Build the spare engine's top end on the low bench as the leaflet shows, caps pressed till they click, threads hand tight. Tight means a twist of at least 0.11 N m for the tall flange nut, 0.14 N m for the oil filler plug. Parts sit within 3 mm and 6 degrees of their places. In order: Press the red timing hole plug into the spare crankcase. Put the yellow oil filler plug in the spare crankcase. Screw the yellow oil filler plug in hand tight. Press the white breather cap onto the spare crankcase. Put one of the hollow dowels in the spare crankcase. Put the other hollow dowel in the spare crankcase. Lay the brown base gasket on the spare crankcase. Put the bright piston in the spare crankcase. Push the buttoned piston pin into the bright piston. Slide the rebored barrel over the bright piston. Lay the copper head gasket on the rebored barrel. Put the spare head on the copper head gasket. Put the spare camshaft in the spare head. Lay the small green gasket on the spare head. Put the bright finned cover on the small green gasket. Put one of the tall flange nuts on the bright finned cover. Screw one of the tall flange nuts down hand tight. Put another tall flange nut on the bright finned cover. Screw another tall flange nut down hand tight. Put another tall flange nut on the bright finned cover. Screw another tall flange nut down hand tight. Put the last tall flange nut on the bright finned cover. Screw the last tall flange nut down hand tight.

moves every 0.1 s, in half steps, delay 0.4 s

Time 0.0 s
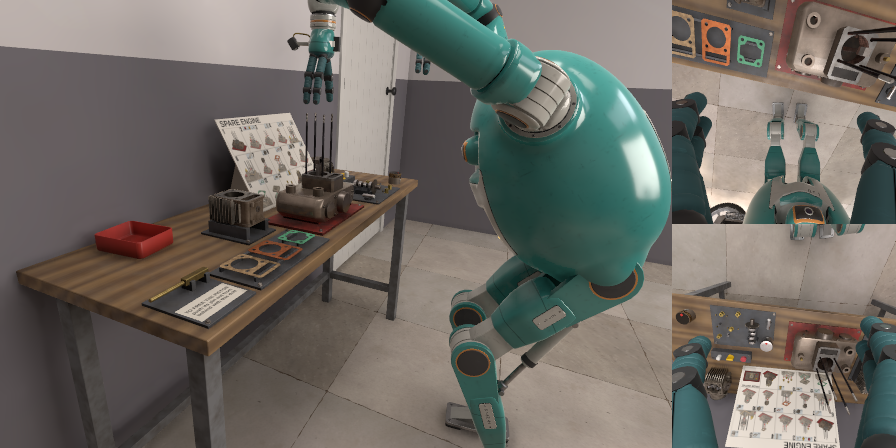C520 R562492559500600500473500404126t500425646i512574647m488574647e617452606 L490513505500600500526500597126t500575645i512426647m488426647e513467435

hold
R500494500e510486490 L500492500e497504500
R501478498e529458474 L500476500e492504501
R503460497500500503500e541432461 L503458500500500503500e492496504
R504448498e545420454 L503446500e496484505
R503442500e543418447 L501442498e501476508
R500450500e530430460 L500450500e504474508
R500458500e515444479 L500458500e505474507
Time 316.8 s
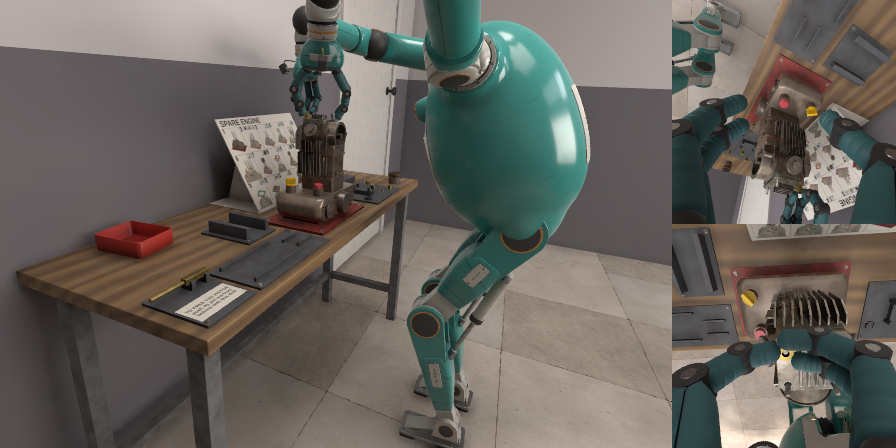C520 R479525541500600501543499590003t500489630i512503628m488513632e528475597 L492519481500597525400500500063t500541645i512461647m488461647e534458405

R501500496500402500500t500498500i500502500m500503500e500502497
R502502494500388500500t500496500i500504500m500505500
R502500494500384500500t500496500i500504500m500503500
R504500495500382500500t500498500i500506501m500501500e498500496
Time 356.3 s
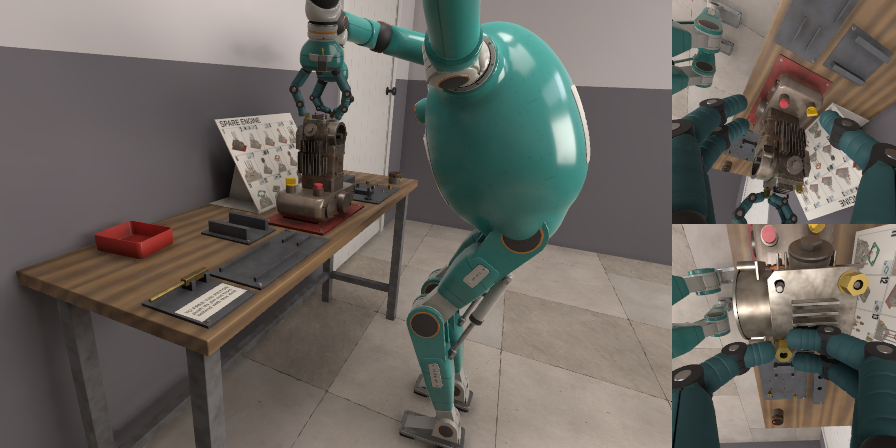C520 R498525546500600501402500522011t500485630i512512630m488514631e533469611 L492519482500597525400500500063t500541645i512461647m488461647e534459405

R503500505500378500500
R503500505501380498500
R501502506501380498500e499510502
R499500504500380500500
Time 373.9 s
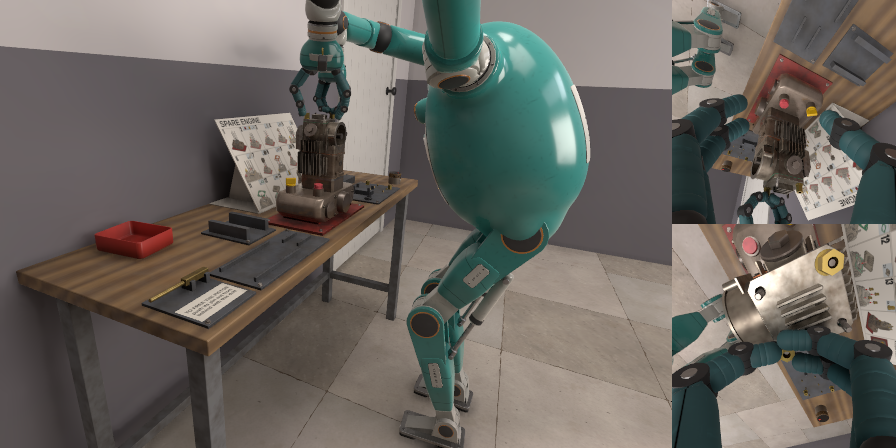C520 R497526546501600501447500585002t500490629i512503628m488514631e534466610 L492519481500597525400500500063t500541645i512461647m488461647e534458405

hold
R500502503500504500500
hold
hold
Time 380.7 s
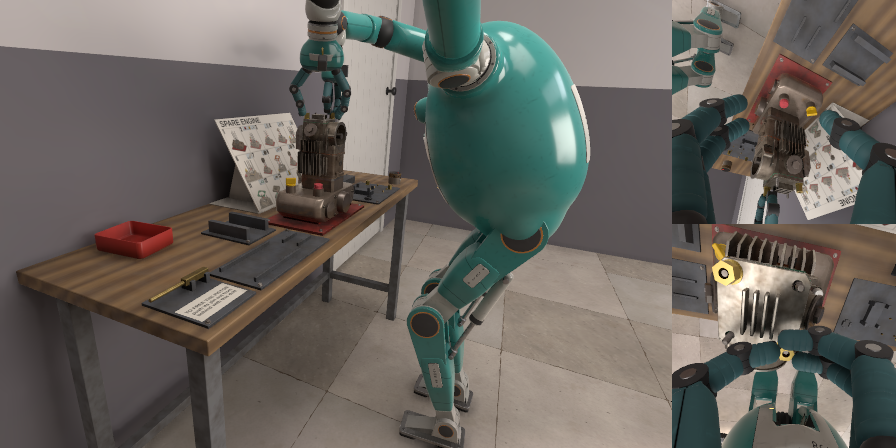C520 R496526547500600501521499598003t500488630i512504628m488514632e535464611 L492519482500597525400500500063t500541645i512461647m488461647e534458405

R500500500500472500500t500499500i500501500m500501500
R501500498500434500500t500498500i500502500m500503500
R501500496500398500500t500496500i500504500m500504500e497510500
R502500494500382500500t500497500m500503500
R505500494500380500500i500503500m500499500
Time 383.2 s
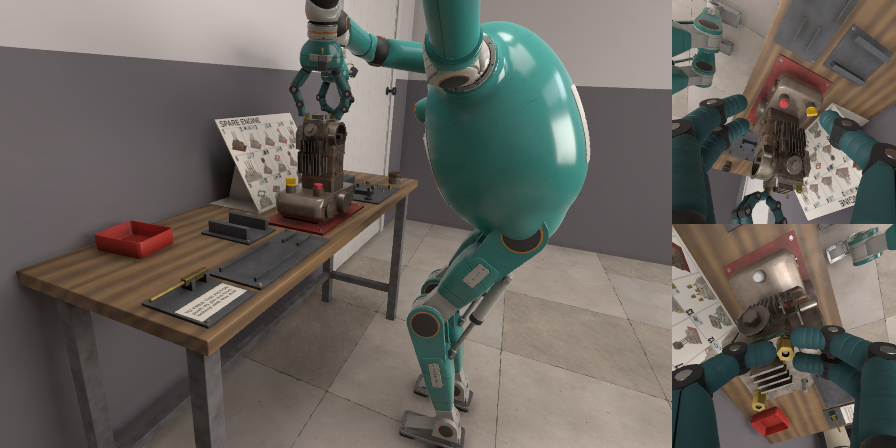C520 R498526548500600501584501446011t500485629i512513630m488514631e533478613 L492519482500597525400500500063t500541645i512461647m488461647e534459405

R497500497500428500500
R500502500500472500500
R500500500
hold
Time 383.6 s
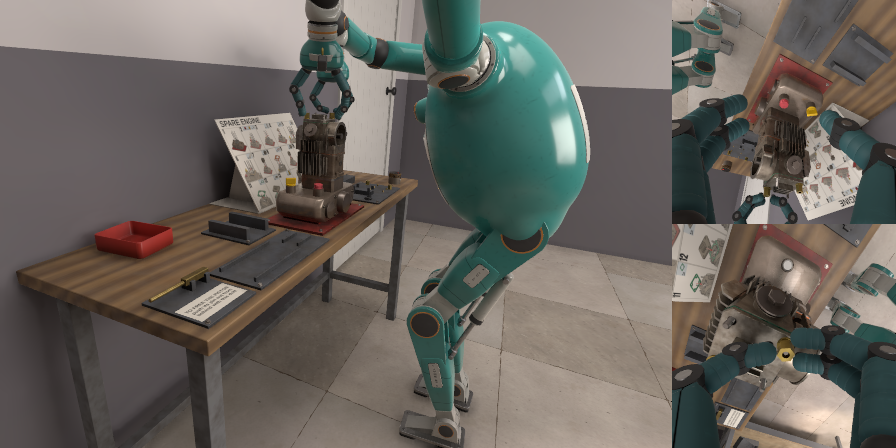C520 R497526549500600501598500521011t500485629i512513630m488514631e532480613 L492519482500597525400500500063t500541645i512461647m488461647e534459405

Rt500504501i500496501m500496500
R500500500500504500500t500505501m500495500
R500500500500508500500t500505500i500495500m500498500
R500500500500512500500t500500499i500495500m500500499
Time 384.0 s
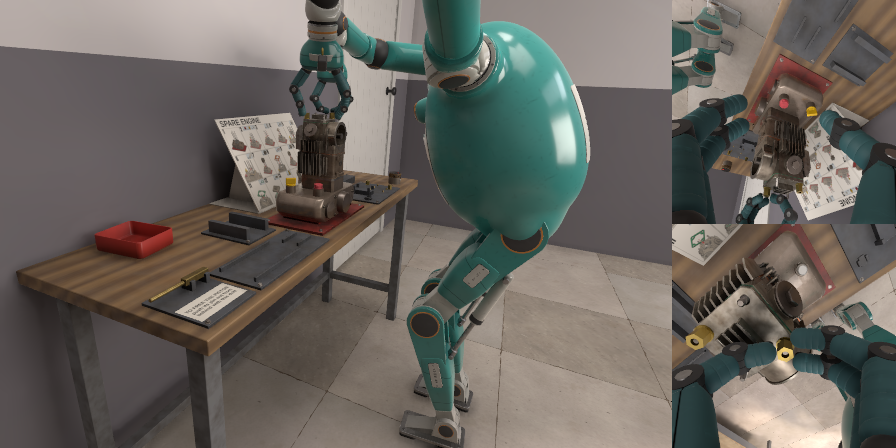C520 R497526548500600501586500551011t500485629i512513630m488514631e532480612 L492519482500597525400500500063t500541645i512461647m488461647e534458405

R502500501500524500500t500499499i500495500
R503500503500562500500t500502498i500499499m500496498
R504500501500600500500t500505497i500499498m500495498e502490504
R506502499500616500500t500507496i500498497m500493497
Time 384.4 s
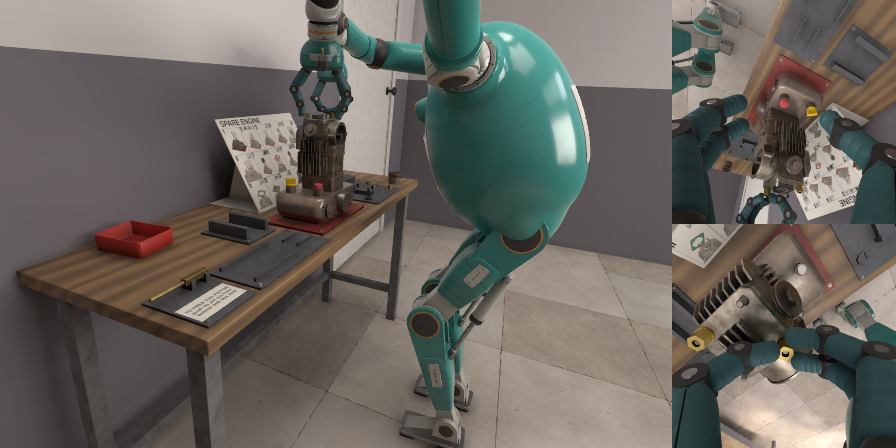C520 R497525548500600501588500547005t500488630i512508631m488513631e532480612 L492519482500597525400500500063t500541645i512461647m488461647e534458405

R506502499500620500500
R506500499500622500500m500492497
R505500497500622500500e501488498
R504502495500622500500m500492496
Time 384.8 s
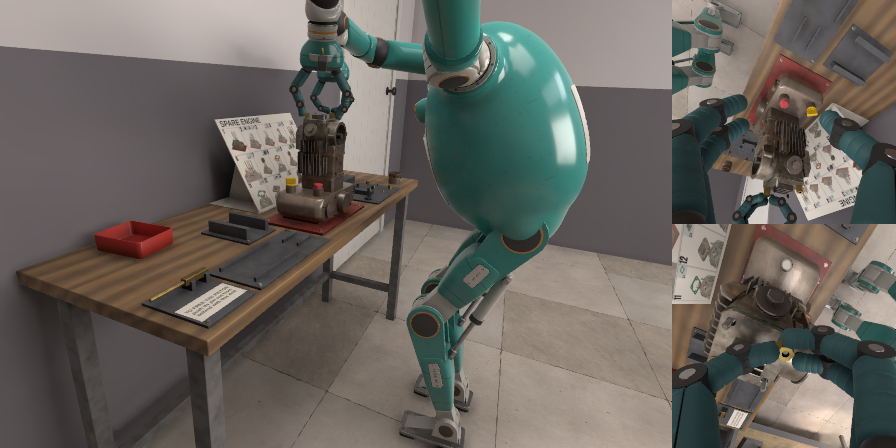C520 R498525549500600501600500497005t500488630i512506630m488514631e532479613 L492519482500597525400500500063t500541645i512461647m488461647e534459405

R504502495500620500500
R504500495498620499500e500488497
R502500494498620499500
R501500493500622500500
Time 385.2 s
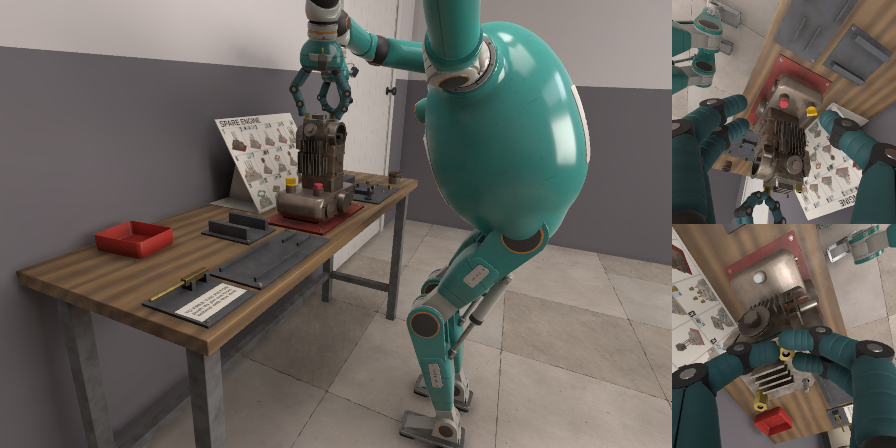C520 R499525548500600501560501420003t500488630i512504628m488513631e533478613 L492519482500597525400500500063t500541645i512461647m488461647e534459405

R501500493500622500500
R499500492500620500500e503484497
R498500493500620500500
R495500496500620500500
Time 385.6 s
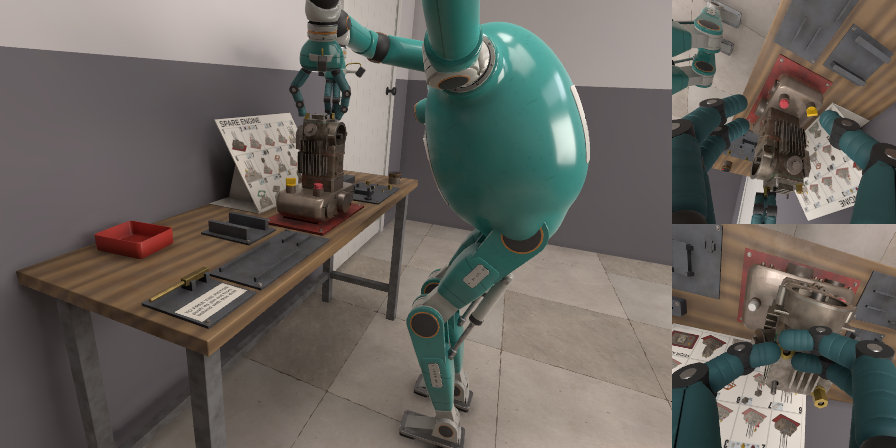C520 R499526547500600501464501407003t500489629i512504628m488513631e533475613 L492519482500597525400500500063t500541645i512461647m488461647e534459405

R494500498500622500500e501486496
R493500499500620500500
R493500499500622500500
R493500502499622502500e503486500
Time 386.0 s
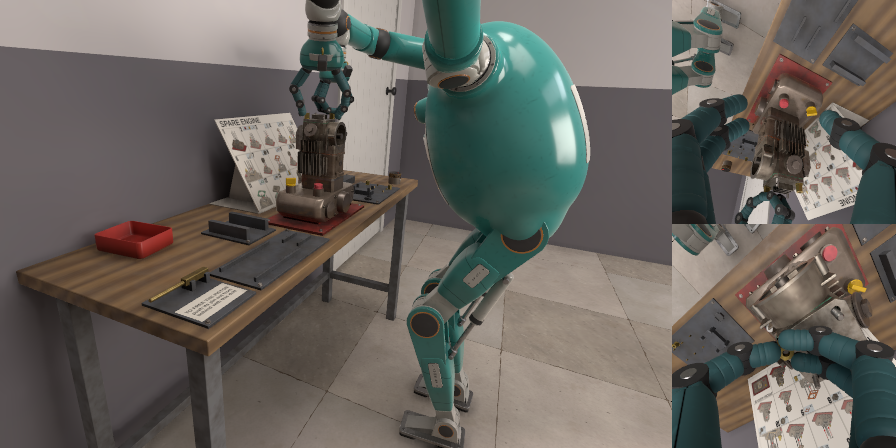C520 R499526546500600501405501469002t500489629i512504628m488513631e533472611 L492519482500597525400500500063t500541645i512461647m488461647e534459405

R493500502499622502500
R495500503500620500500
R495500506500620500500e506478499
R495500506500620500500e507476501
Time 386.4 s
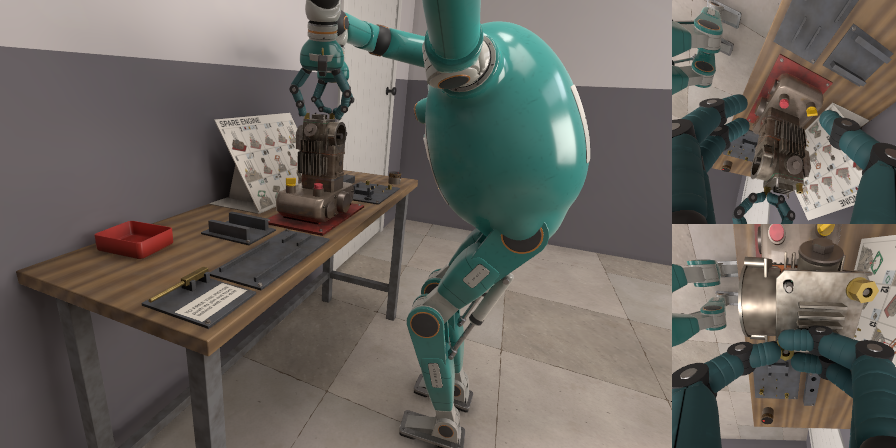C520 R498526546501600501411500545002t500489629i512504628m488513631e533470611 L492519482500597525400500500063t500541645i512461647m488461647e534459405

R498500506500614500500e506480499
R499500504500572500500
R499500502500526500500t500506497i500499500m500492496
R499500502
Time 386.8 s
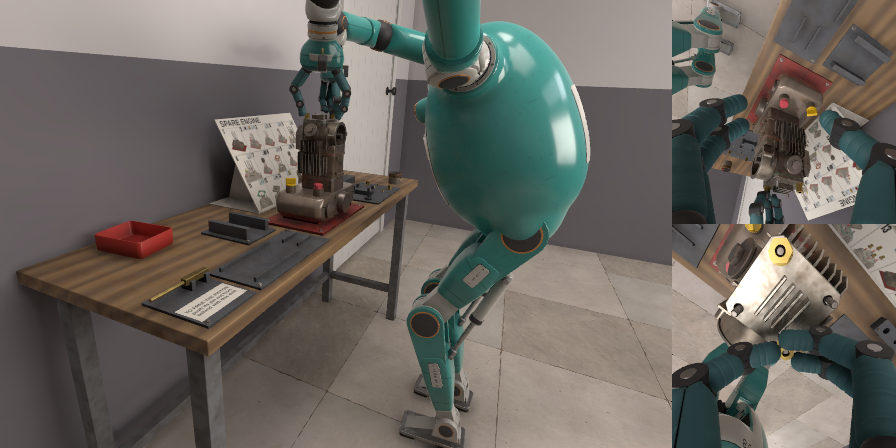C520 R497526547500600501489499599002t500489629i512504628m488513631e534465611 L492519481500597525400500500063t500541645i512461647m488461647e534458405

hold
Rt500504498m500493497
R499500502501488498500t500501499m500498499
R500500500501472498500t500499500i500501500m500501500
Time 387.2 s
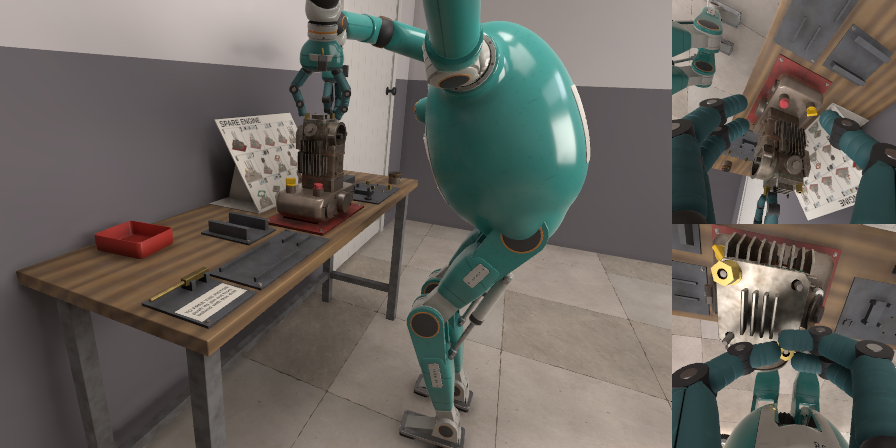C520 R497526547500600501521500598002t500489629i512504628m488513631e535464611 L492519481500597525400500500063t500541645i512461647m488461647e534458405

R500500497500436500500t500498500i500503500m500503500
R501500496500402500500t500497499i500504500m500504500
R504500495500386500500t500497500i500507501m500502500e496514499
R504500495500384500500i500506501m500499500
R504500495500382500500i500505501
